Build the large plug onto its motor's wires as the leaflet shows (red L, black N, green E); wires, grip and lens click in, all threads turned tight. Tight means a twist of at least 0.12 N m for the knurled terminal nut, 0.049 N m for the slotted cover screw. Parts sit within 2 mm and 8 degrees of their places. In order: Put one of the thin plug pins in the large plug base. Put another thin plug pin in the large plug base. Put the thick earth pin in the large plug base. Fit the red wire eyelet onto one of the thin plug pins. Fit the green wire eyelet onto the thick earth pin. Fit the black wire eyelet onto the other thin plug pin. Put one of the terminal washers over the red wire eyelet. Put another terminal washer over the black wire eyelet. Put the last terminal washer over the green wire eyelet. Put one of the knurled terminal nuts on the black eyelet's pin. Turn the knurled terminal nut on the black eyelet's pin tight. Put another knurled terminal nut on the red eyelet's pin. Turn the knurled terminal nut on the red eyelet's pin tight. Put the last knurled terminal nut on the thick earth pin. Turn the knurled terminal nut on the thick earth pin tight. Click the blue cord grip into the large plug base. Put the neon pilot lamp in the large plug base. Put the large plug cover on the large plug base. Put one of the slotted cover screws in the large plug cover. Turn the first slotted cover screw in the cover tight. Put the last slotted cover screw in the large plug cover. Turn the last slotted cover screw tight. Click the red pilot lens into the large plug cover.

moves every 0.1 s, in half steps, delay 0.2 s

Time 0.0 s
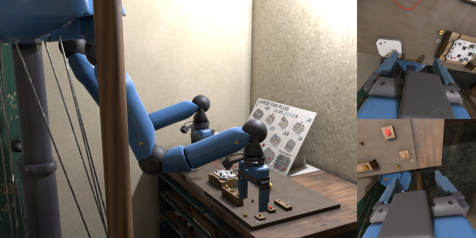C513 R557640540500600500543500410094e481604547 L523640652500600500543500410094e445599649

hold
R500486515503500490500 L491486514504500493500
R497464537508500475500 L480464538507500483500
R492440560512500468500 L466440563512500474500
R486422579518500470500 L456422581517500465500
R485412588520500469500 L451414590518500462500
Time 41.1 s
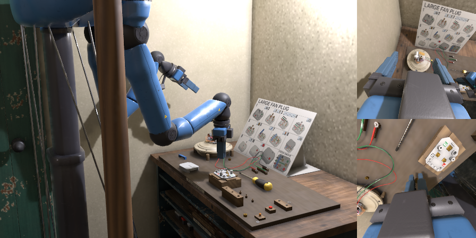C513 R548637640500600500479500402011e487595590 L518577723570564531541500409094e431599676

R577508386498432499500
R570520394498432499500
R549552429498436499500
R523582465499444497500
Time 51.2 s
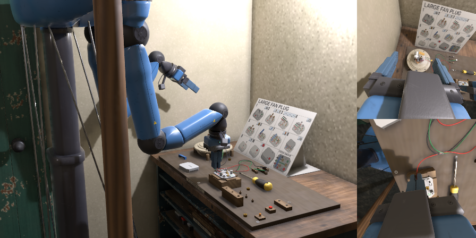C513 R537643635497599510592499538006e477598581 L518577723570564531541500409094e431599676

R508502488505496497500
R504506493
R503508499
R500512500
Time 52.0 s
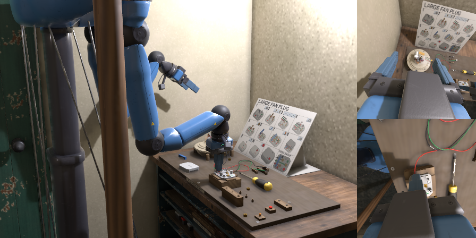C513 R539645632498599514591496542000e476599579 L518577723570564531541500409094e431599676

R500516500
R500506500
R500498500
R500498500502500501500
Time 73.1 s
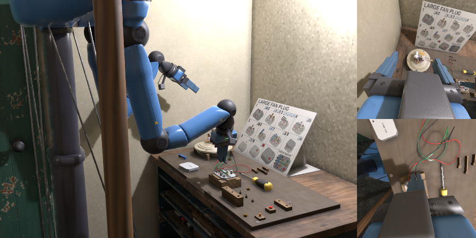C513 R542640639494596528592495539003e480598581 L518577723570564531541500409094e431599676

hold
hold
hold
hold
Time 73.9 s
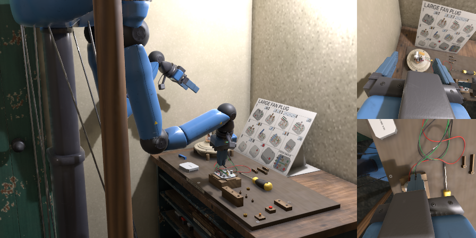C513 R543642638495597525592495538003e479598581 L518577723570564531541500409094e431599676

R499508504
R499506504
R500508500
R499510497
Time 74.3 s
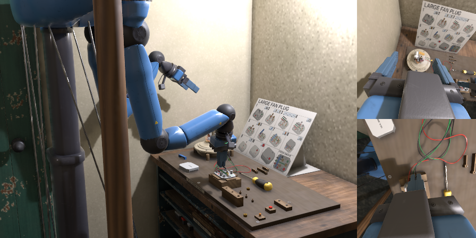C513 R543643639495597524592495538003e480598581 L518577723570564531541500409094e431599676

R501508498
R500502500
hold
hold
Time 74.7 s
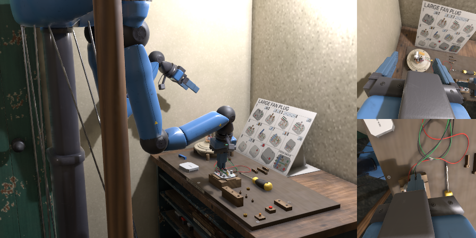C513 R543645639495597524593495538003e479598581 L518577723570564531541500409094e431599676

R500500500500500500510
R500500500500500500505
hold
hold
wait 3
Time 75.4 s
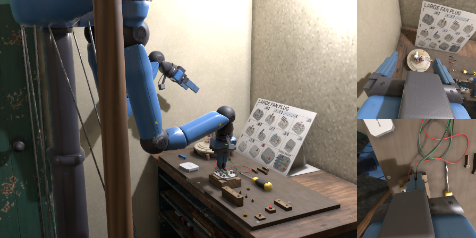C513 R543645639495597524593495538006e479598581 L518577723570564531541500409094e431599676

hold
hold
hold
R499492497
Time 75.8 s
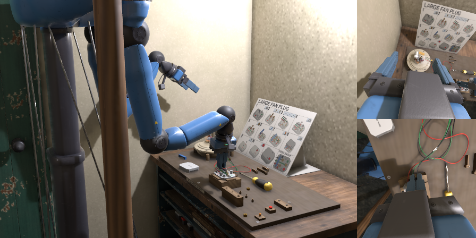C513 R543645639495597524593495538006e479598581 L518577723570564531541500409094e431599676

R500486494498500499500
R504488489491498501500
R503496484484496505494
R503500482483496507500
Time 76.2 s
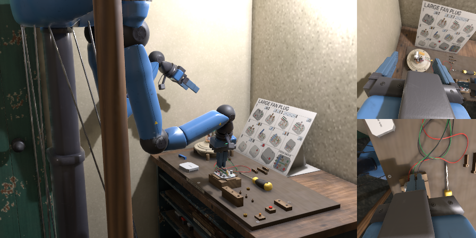C513 R543643638495597522592496538006e480598581 L518577723570564531541500409094e431599676

R505502485486496506500
R503506490
R501508498
R500512500
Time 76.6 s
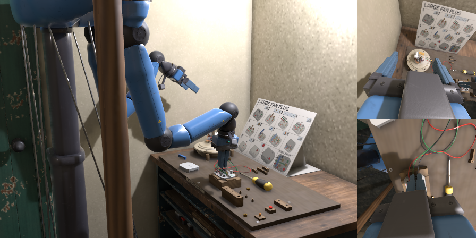C513 R543643634490599511591504541000e483597584 L518577723570564531541500409094e431599676

R498514499
R498520499
R502522501
hold
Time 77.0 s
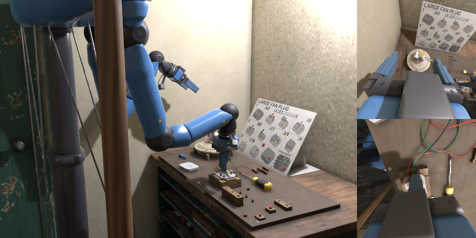C513 R543645634491599511591504541000e483597584 L517577723570564531541500409094e431599676

hold
R502508501
R500500500
R500498500
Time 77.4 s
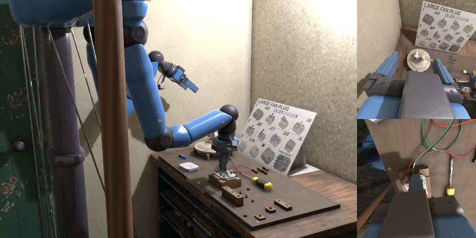C513 R543645634491599511591504541000e483597584 L517577723570564531541500409094e431599676

hold
hold
hold
R500488500
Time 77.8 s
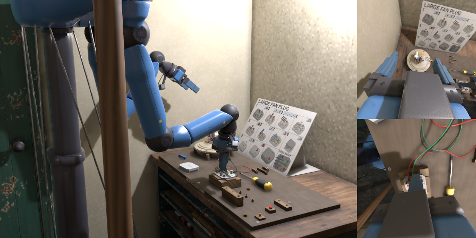C513 R543645634490599511591504541000e483597584 L518578723570564531541500409094e431599676

R497476501500500500516
R485468500499500497500
R465466498495500496500
R422478495492500493500
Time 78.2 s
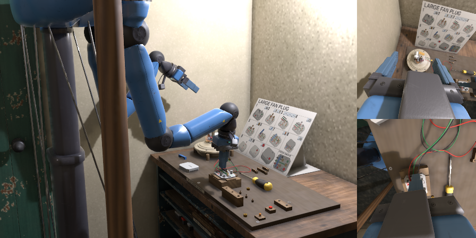C513 R543642634491599511591504541000e482597583 L518577723570564531541500409094e431599676

R388498490490500491500
R400534490488500490500
R435564493490498493500
R470568495493498496500
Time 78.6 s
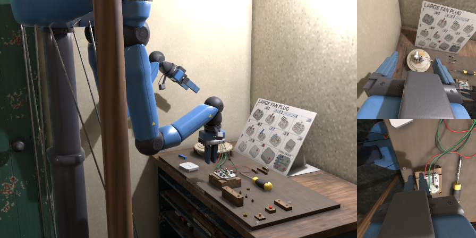C513 R525639633497600504592501540016e469599576 L518577723570564531541500409094e431599676

R492552498
R500528500
hold
hold
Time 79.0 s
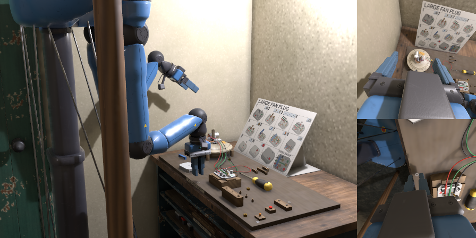C513 R519652632500600500591500541016e466600573 L518577723570564531541500409094e431599676

hold
hold
hold
R500518500
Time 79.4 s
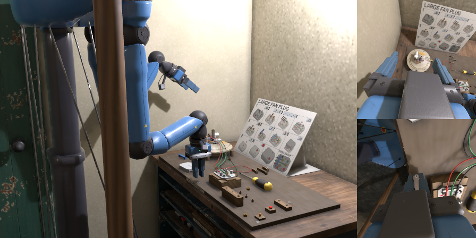C513 R519652632500600500591500541016e466600573 L518577723570564531541500409094e431599676

R500534500
R498532499
R497522501
R494510500
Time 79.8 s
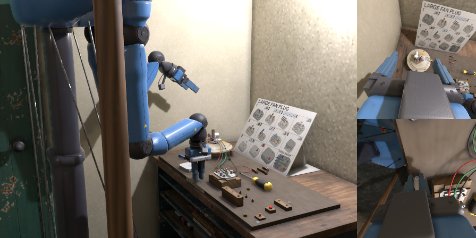C513 R519657632500600500591500541016e466600572 L518577723570564531541500409094e431599676

R490504499
R490504499
hold
hold
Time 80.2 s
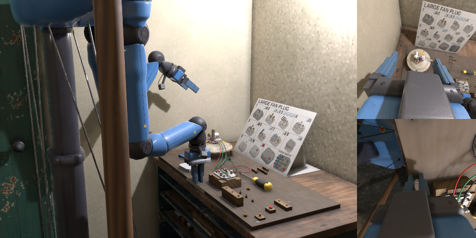C513 R518658632500600500591499541015e465600572 L518577723570564531541500409094e431599676

hold
R497504501
R499504502
R494504498
R489504496
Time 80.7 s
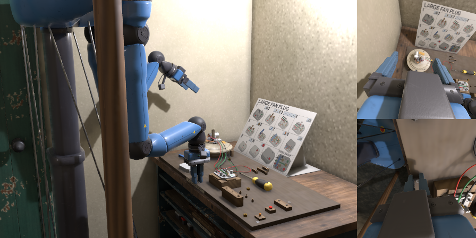C513 R518658632500600500591500541016e466600572 L518577723570564531541500409094e431599676

R487504494
R489504495500500500500
R491506495502500494500
R497506497506500487500
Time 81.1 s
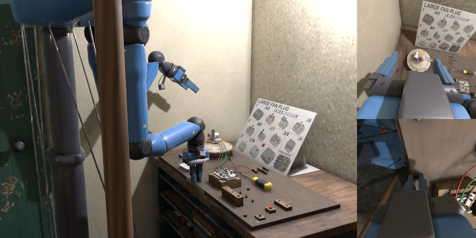C513 R516658632500600500591500541016e464600571 L518578723570564531541500409094e431599676

hold
hold
R500504500
hold
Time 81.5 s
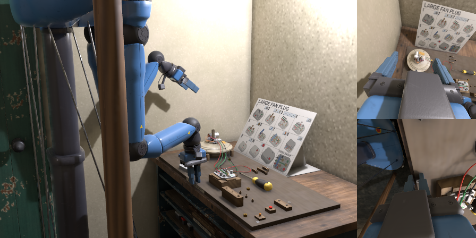C513 R516658632507600503591493541016e462600568 L517577723570564531541500409094e431599676

hold
hold
R500504500500500500494
hold
hold
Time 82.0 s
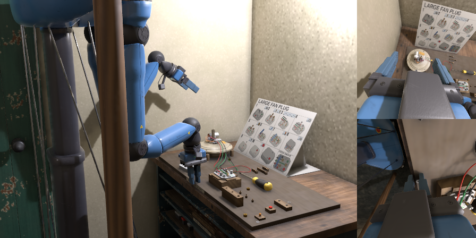C513 R516658632507600503591493541016e462600568 L518577723570564531541500409094e431599676

hold
hold
hold
hold
hold
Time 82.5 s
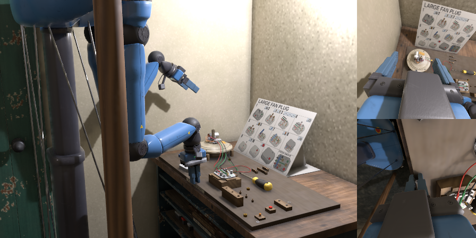C513 R516658632507600503591493541011e462600568 L518577723570564531541500409094e431599676

R499506497502500494500
R501504498505500491500
R501504498502500492500
R501502498501502498500
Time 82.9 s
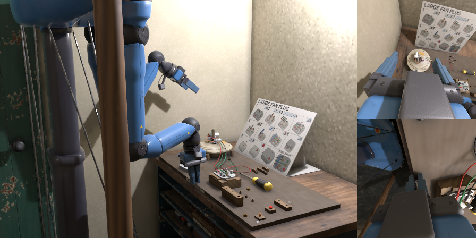C513 R516658632509600504591491541011e461599567 L518577723570564531541500409094e431599676

R500498500499500504500
R504494501495500509500
R508492502493500515500
R510490503493500517500
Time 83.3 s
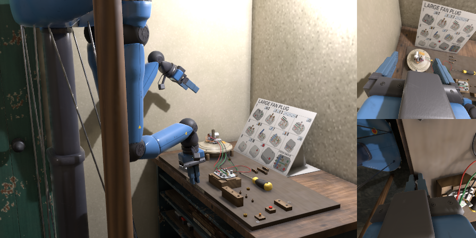C513 R516658632510599504591489541011e461600567 L518577723570564531541500409094e431599676

R505492504495500511500
hold
hold
hold
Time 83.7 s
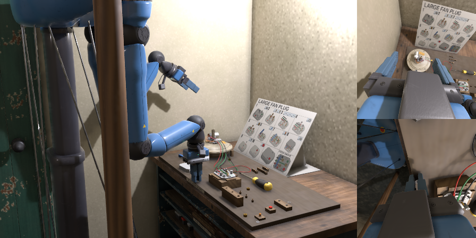C513 R517656632500600500591500541011e465600572 L518577723570564531541500409094e431599676

hold
R500498500
R502490501
R507466498500494500500
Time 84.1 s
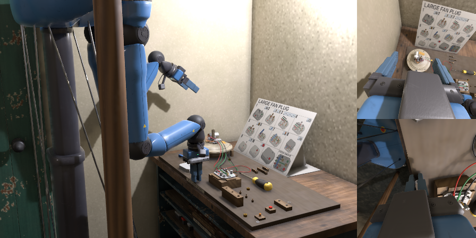C513 R517656632500600500591500541011e465600571 L518577723570564531541500409094e431599676

R518442495500486500500
R538422491501476498500
R561416485501468498500
R584452480501468498500
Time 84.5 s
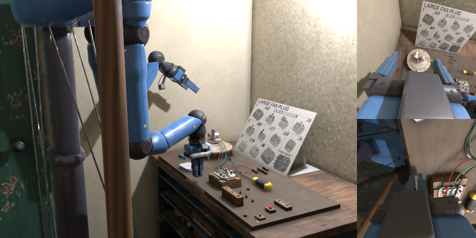C513 R520647631501600500588499548011e467600574 L518577723570564531541500409094e431599676

R593496478501472498500
R567524485501482498500
R534532492501490498500
R512522495
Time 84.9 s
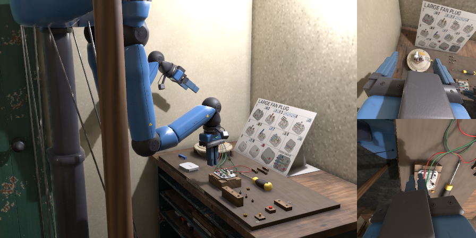C513 R538639627502600502575497566011e475599579 L518577723570564531541500409094e431599676

hold
hold
hold
hold
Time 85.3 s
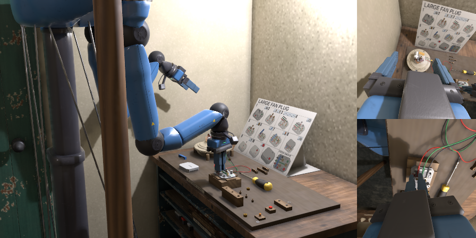C513 R540643627502600502573497568011e475599579 L518577723570564531541500409094e431599676

hold
hold
R498502499
R498506499
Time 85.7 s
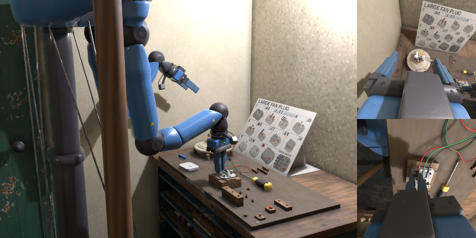C513 R540643627502600502573497568011e475599579 L518577723570564531541500409094e431599676

R500506500
R500506500
hold
hold
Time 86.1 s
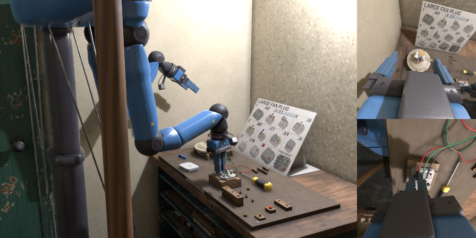C513 R540644627502600502573497568011e475599579 L518577723570564531541500409094e431599676

hold
R500500500500500500503
hold
hold
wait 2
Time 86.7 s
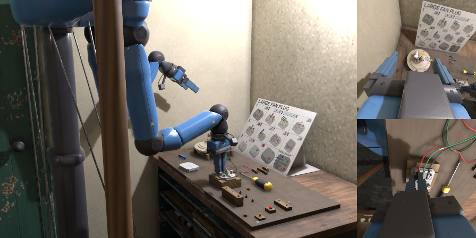C513 R540645627502600502573497568011e475599579 L518577723570564531541500409094e431599676

hold
hold
R500490500
R503480499500502500500
R517476486500512500503
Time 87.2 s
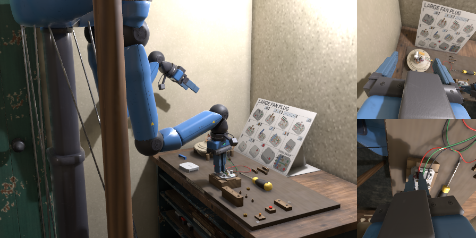C513 R540644627502600502573497568014e475599579 L518577723570564531541500409094e431599676

R538476472499526502500
R565478451499544502500
R588484433499558502500
R601492424499566502500
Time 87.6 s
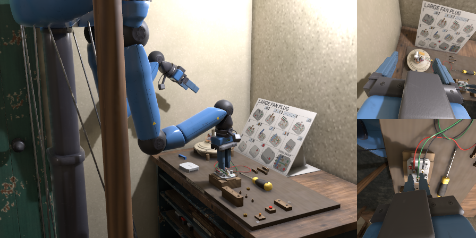C513 R548639620502600502585498552017e480598580 L518577723570564531541500409094e431599676

R606498420499570502500
R606500420500570500500
R604500421500570500500
R604508421498572499500
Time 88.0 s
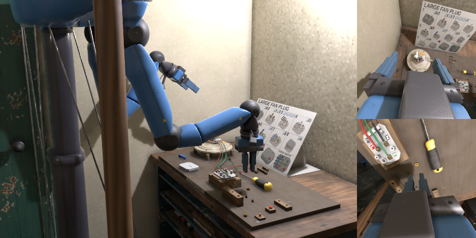C513 R571638603501600501600499503017e495594580 L518577723570564531541500409094e431599676

R599520424497572501500
R585538434497566501500
R568554448498556499500
R543552469499536497500
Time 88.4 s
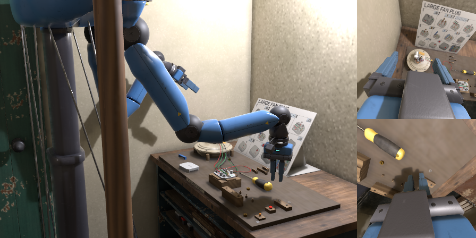C513 R590641588500600501590501457017e509588578 L518577723570564531541500409094e431599676

R519540487499518497500
R506522495
hold
hold
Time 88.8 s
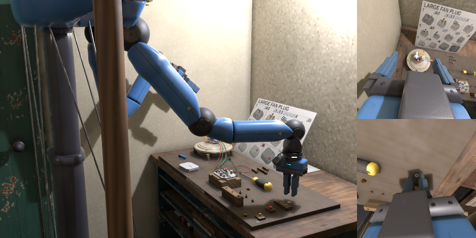C513 R598652582500600500577500437017e519581576 L518577723570564531541500409094e431599676

hold
hold
R500518500
R500532500
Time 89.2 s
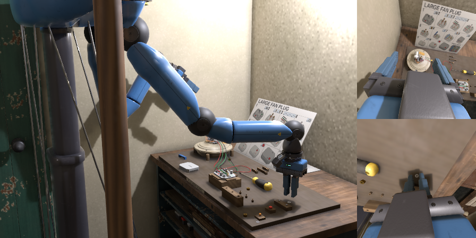C513 R598652582500600500578500437017e519581576 L518577723570564531541500409094e431599676

R498530499
R497520501
R489510509
R481502515500496500500
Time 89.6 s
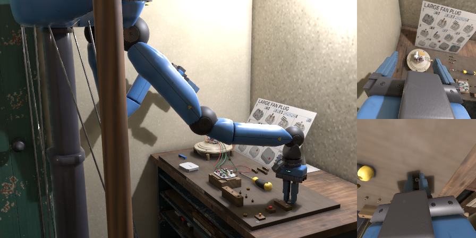C513 R598658582500600500578500437017e520581576 L518577723570564531541500409094e431599676

R474502517502472501500
R472502516500446500500
R473502513500434500500
R473502506499430502500
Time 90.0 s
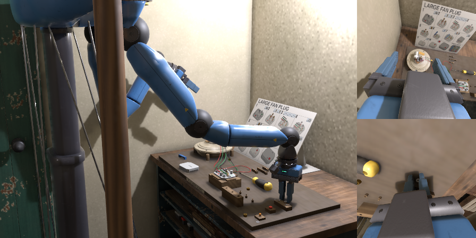C513 R594658585501600500589499455016e515584577 L518577723570564531541500409094e431599676

R470504501499430502500
R469502499500432500500
R466502494500432500500
R469504491500434500500
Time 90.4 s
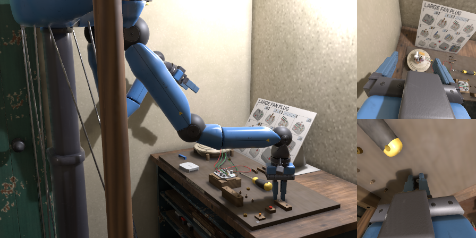C513 R587658587500600500600500506017e509588577 L518577723570564531541500409094e431599676

R467502486500454500500
R464502482500478500500
R462502482499492502500
R462502480
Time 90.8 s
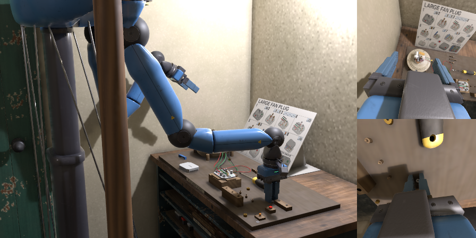C513 R580658584501600500592499540016e501592575 L518578723570564531541500409094e431599676

R465502477
R468502473
R468504475
R465502479
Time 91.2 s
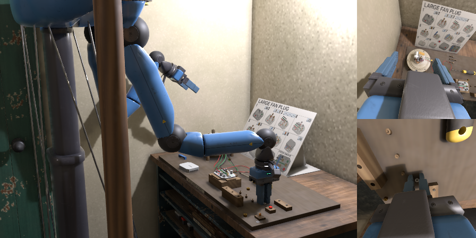C513 R573658580500600500591500541017e495595574 L518577723570564531541500409094e431599676

R463502478
R465504477500496500500
R469502480500470500500
R474502482500446500500
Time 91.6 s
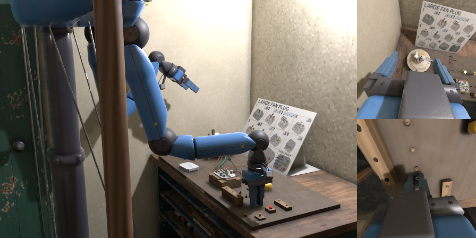C513 R565658575500600500591500542016e485597572 L518577723570564531541500409094e431599676

R479502481500442500500
R477504478500450500500
R476504476500482500500
R474504475499518502500
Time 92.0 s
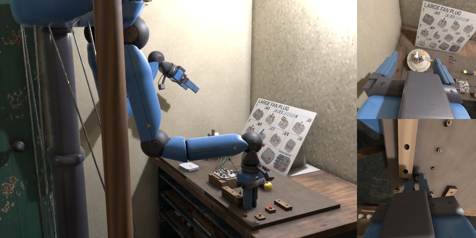C513 R560658571500600501567499574016e480598571 L518577723570564531541500409094e431599676

R472504483499548502500
R468504490500562500500
R467502492500550500500
R467504492500528500500
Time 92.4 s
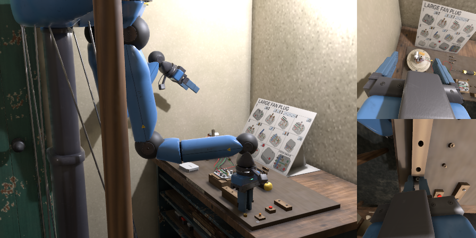C513 R554658567500600500585500553017e474599571 L518577723570564531541500409094e431599676

R471504493500512500500
R476504495
R487504496499502502500
hold
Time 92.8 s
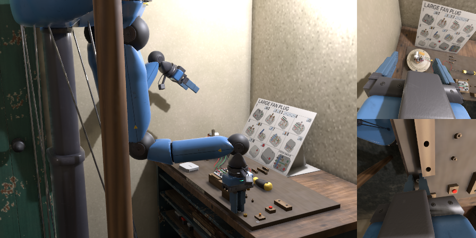C513 R548658566501600500591499541016e469600571 L518577723570564531541500409094e431599676

hold
R498502499
hold
hold
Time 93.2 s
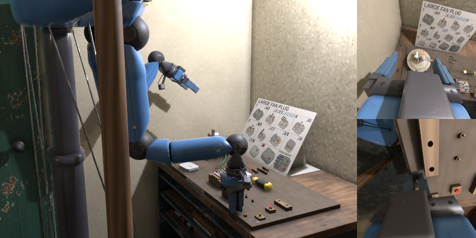C513 R547658565500600500591500541016e468600571 L518577723570564531541500409094e431599676

R496504499
R490504497
R490504497
R493504496501500498500
R499506497504500493500
